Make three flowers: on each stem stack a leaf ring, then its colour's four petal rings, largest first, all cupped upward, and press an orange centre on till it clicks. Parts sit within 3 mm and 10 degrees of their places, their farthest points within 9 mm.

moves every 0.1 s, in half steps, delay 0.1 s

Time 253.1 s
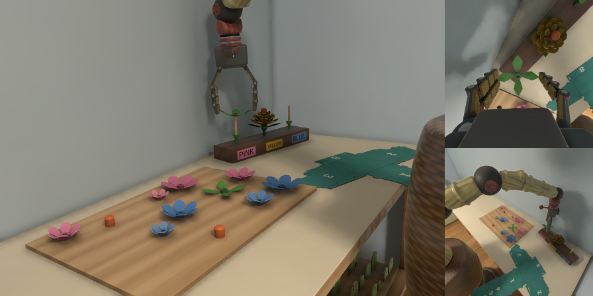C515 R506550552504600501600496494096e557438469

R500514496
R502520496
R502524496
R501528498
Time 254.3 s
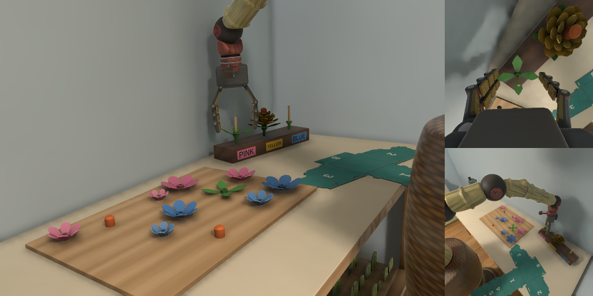C515 R506564552504600501600496494097e555446472

hold
hold
hold
hold
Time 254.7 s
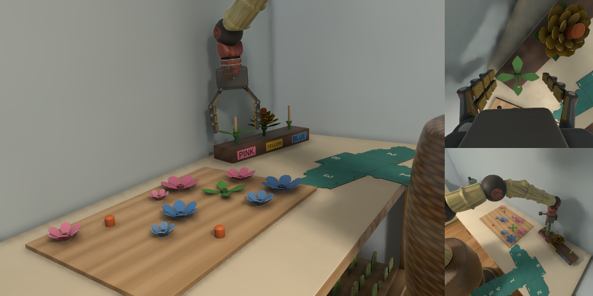C515 R506565552504600501600496494113e555447472

hold
hold
R501496498
hold
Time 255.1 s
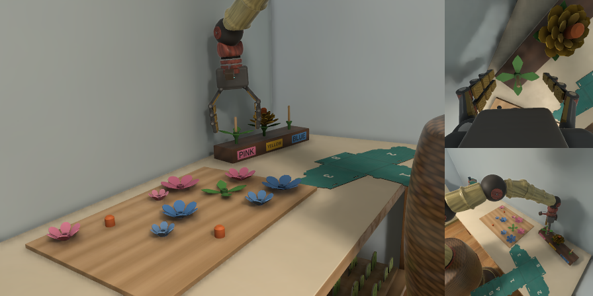C515 R506565551504600501600496494112e555447472

hold
R503496499
hold
hold
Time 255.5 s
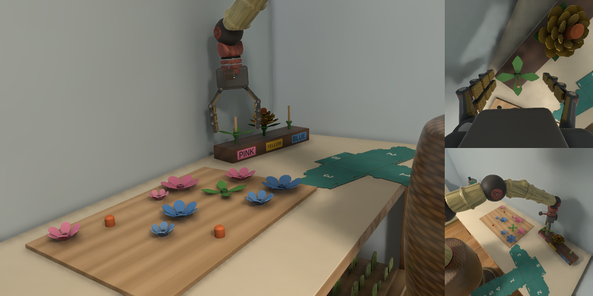C515 R506565552504600501600496494112e555447472

hold
hold
hold
hold
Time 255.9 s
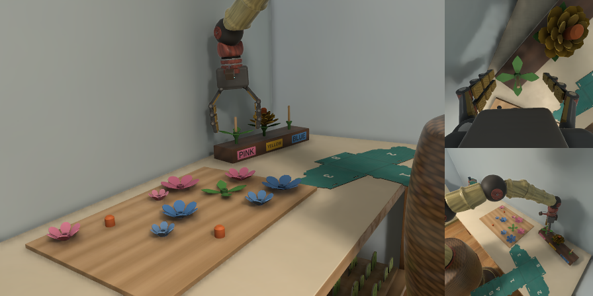C515 R506565552504600501600496494112e555447473

hold
hold
hold
R502484496
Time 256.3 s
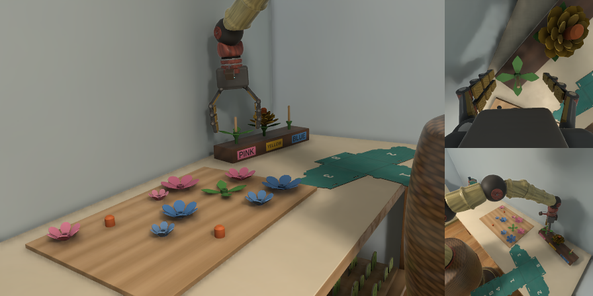C515 R506565552504600501600496494112e555447473

R500470496
R496460491
R493462480500498500491
R480472457500496500500
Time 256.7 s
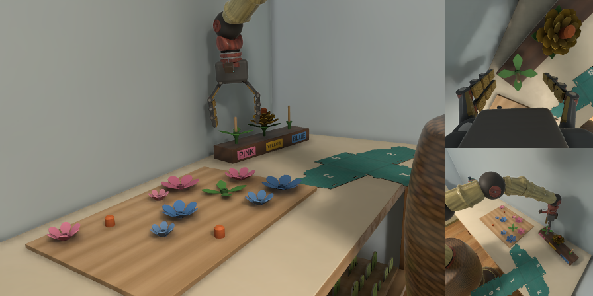C515 R506560551504600501600496494112e556444471

R467486432499496502500
R456496414499496502500
R452504405499494502500
R450510404499494502500
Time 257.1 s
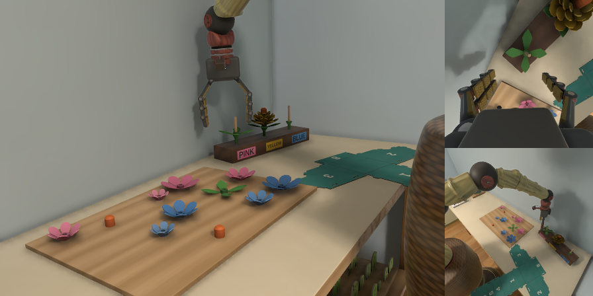C515 R498558536503600501600497497106e553436464

R452514405499494502500
R452516405
R454520406499496502500
R453520408499494502500
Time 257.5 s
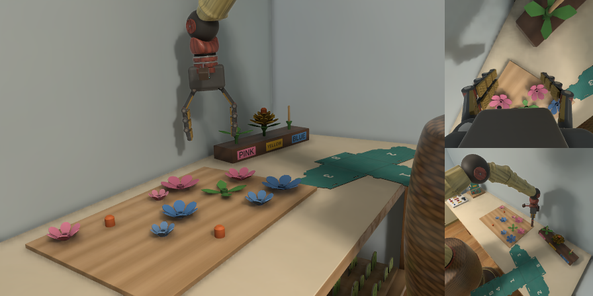C515 R487562515502600501600498501103e547431454

R455522407497494501500
R454522409499494502500
R455524411498494504500
R462524420498496504500
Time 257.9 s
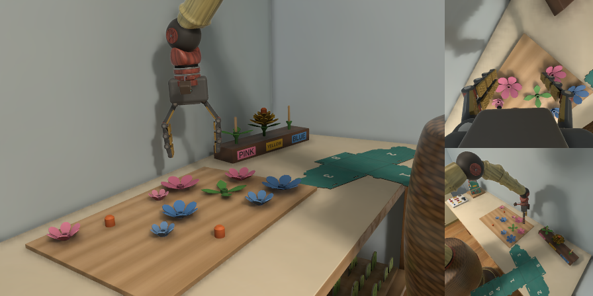C515 R476567496502600501600498506103e540430445

R468520434499496502500
R479514454499496502500
R488506473
R497500489499498502500
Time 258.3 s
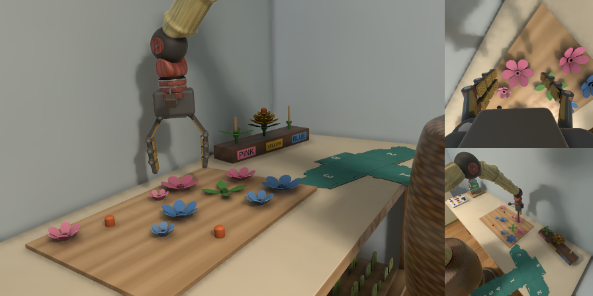C515 R470572483501600501600499508103e535432439

hold
R503496499
hold
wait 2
R504496502
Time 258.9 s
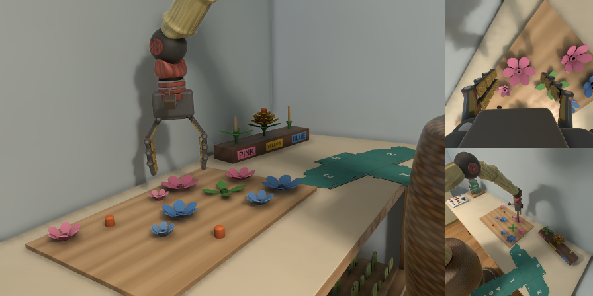C515 R469572482500600501600500509103e535432438

hold
hold
hold
R504514500
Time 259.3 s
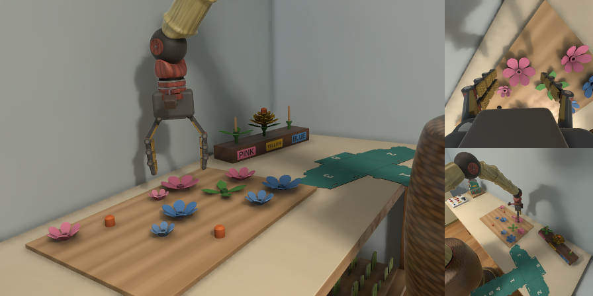C515 R469572482500600501600500509103e535432438

R504532500500498500500
R504540500
R502532501499498502482
R503516499499500502500
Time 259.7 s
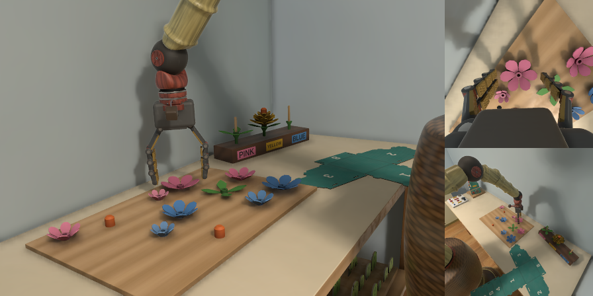C515 R469579482500600500599500510103e533436439

hold
R503492499
R503490499
hold
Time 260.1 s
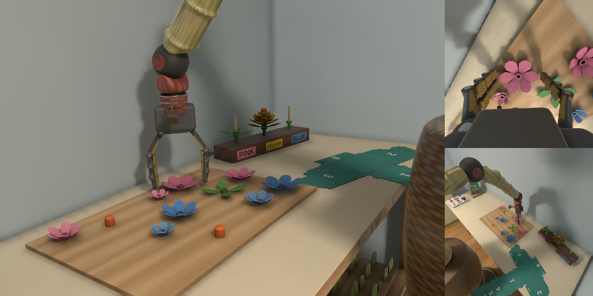C515 R470580482500600500599500510103e533437440

R503492499
R504492500
R503490499
R503482499
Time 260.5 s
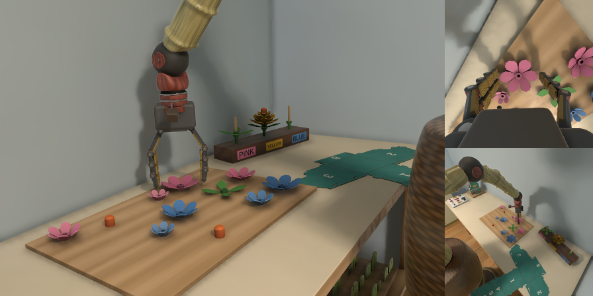C515 R470579482500600500599500510094e533436440

R504468502500498500500
R507456508500494500500
R509446521500488500500
R521440546500480500500
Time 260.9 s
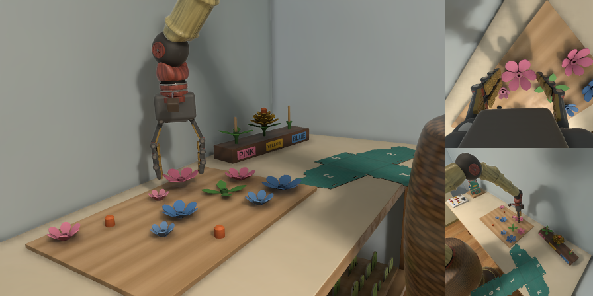C515 R470573483500600500599500513085e535433439

R531440572500474500500
R538442589500472500500
R540448593500470500500
R540452593500470500500
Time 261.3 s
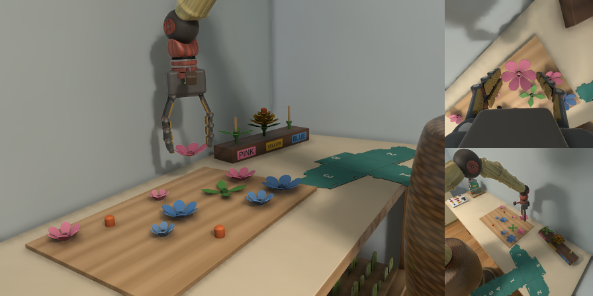C515 R476561499500600500595500532085e541428444

R541456596500472500500
R542458598500472500500
R544462599501472498500
R543466601501472498500
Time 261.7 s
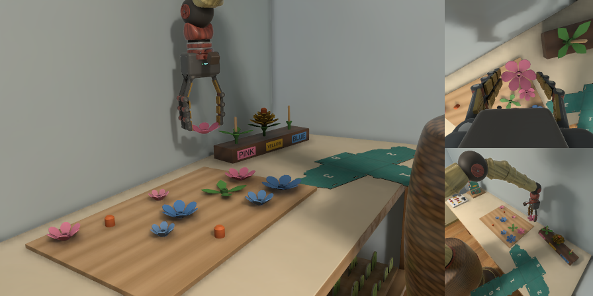C515 R485552520500600499585501552085e547428453

R543468601502470501500
R542474598502470501500
R541478596502472501500
R536486584500472500500
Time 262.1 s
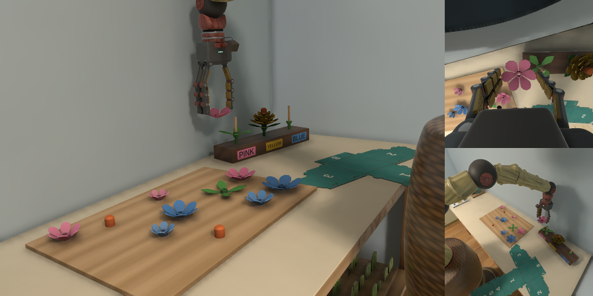C515 R493546542500600500572501570085e552434463

R529492568503472499500
R520496543503478499500
R513496523502484501500
R507496508502492501500
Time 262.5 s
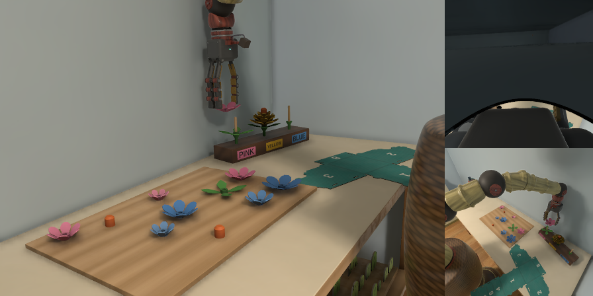C515 R499545556500600499558501582085e555442471

hold
R499496497
hold
hold
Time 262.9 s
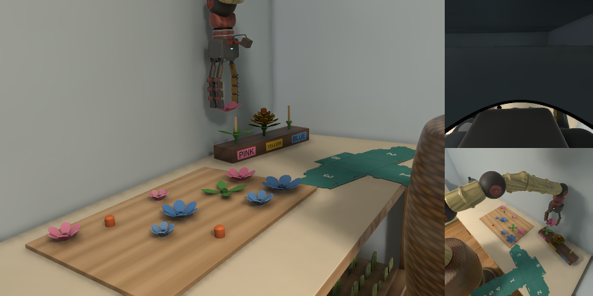C515 R499545557500600500556500583085e555443472

hold
R510498490
R520500484498500499500
R526500478
R526502478496500498500
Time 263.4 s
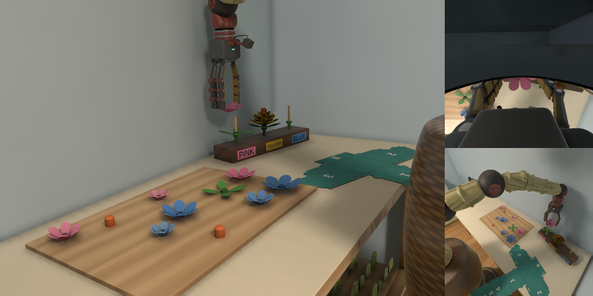C515 R501546555500600500556500583085e556441471

R521504482
R517506486
R509506491
R502506496
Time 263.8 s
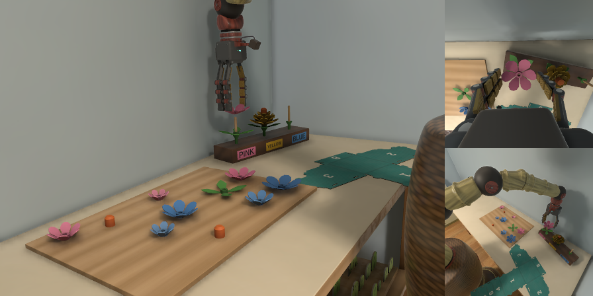C515 R505547552501600498556501583085e558438470

R498504499
R498506499
R501510498
R502512496
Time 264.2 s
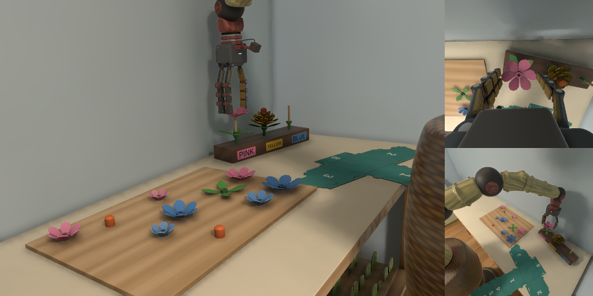C515 R505549552501600498556501583085e558439471

R504520497
R502526496
R501530498
R501528498
